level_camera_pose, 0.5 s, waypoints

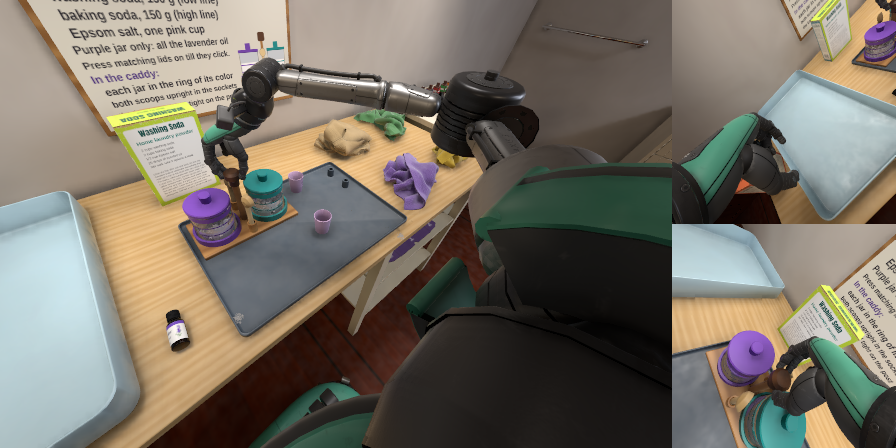R -208 332 443, 2 100 -2, -97 2 23, 28, tips 13 24 124, 24 67 125, 6 67 124, -9 40 59, -21 40 54. L -523 196 -77, 2 100 0, 45 -1 -89, 29, tips 15 -17 124, 15 -78 125, 6 -44 74, -10 -40 66, -22 -39 59. Base. Head -42 42. Camera 494, 6 73 68, 100 -8 0
R448583361502600498403502523028t500500500i500500500m500500500r500500500l500500500 L369549231502600500545499411029t500500500i500500500m500500500r500500500l500500500 B500500500 E500500

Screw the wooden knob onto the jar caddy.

R448583360500600497470503595013t505516496i499492498m500493498r499502496l500501498
